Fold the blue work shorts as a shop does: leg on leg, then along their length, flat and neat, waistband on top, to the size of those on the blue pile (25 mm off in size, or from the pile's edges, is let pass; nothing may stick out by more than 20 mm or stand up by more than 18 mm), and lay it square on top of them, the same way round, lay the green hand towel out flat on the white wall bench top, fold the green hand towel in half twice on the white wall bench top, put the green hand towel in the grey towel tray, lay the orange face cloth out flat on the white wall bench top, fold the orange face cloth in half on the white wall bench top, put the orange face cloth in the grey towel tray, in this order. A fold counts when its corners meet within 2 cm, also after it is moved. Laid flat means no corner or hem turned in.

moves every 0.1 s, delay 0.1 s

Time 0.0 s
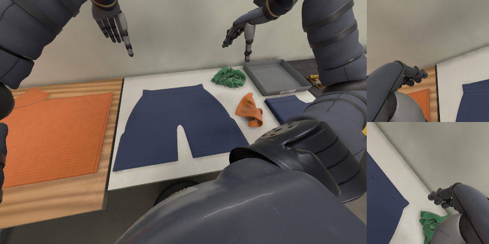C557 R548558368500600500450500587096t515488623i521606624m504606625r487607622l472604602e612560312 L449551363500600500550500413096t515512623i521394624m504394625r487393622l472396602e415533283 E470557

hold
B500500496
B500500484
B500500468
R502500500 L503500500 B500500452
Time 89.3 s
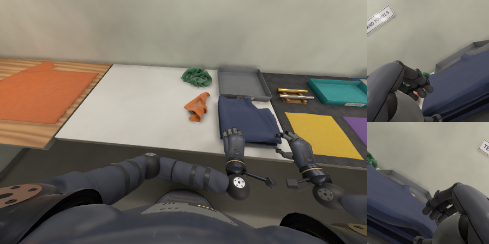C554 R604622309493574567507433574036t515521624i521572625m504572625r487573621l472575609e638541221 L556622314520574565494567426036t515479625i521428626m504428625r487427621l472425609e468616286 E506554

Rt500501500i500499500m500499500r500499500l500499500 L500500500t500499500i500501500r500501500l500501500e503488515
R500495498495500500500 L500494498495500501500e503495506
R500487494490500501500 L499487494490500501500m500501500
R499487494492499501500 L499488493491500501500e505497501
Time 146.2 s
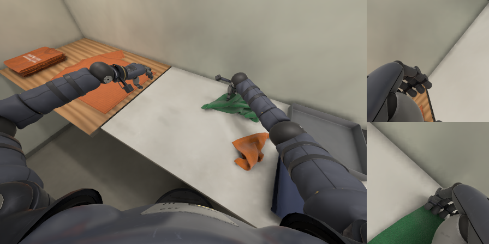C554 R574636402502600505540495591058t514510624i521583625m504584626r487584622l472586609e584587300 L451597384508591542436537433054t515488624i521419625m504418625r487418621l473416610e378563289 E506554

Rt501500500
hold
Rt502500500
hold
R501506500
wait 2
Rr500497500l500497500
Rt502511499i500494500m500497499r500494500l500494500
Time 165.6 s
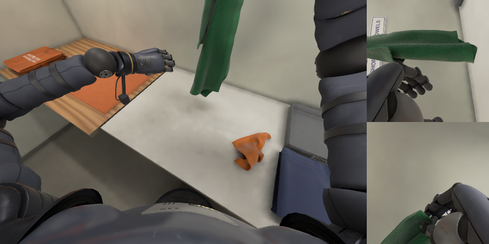C554 R526494369506577563507437577000t516546621i519563626m504559625r487555621l473557609e578528308 L480567363518558580402520507047t515484624i521423625m504421625r487421621l473420609e378554292 E506554

L516483487509511506500t500499500r500501500l500501500
L516483487509511507500t500499500
L517483487510511507500i500501500r500501500
L517483487510511506500m500501500r500501500
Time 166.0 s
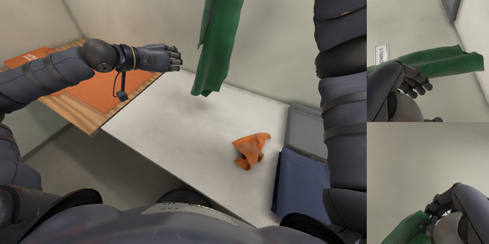C554 R526494369506577563507437577000t516546621i519563626m504559625r487555621l473557609e578528308 L488559357526548584404508525046t515483624i521423625m504422625r487422622l473420609e380550294 E506554

L515484488509510506500
L509490493506506504500
hold
hold
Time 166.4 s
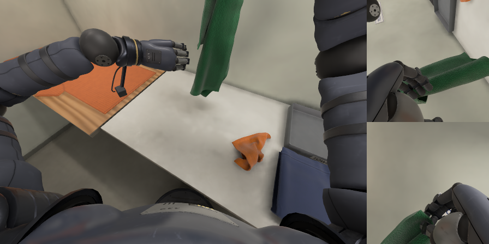C554 R526494369506577563507437577000t516546621i519563626m504559625r487555621l473557609e578528308 L492555354531542585406500535045t515483624i521423625m504423625r487422622l473421609e382548296 E506554

L500500500
hold
hold
hold
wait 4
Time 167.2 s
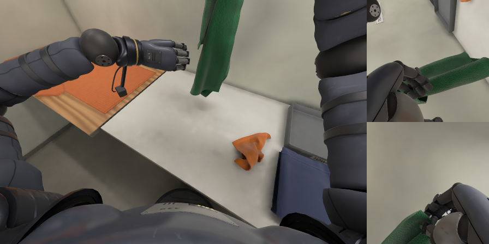C554 R526494369506577563507437577000t516546621i519563626m504559625r487555621l473557609e578528308 L492555354531542585406500535045t515483624i521423625m504423625r487422622l473421609e382548296 E506554

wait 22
L500499495499498493500
L500498490499496485500
L500497488499495482500
L500497489499494482500t500499500i500501500r500501500l500501500
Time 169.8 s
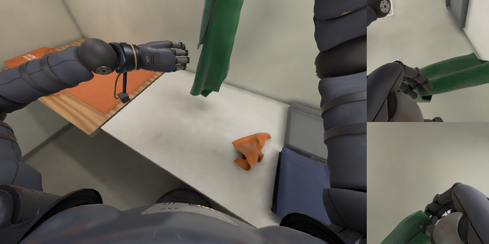C554 R526494369506577563507437577000t516546621i519563626m504559625r487555621l473557609e578528308 L492554351534537586406517530045t515483624i521424625m504423625r487422622l473421609e380553293 E506554

L501498490499494482500m500501500
L501498491499495482500
L501497491500495482500
L501497491500494482500
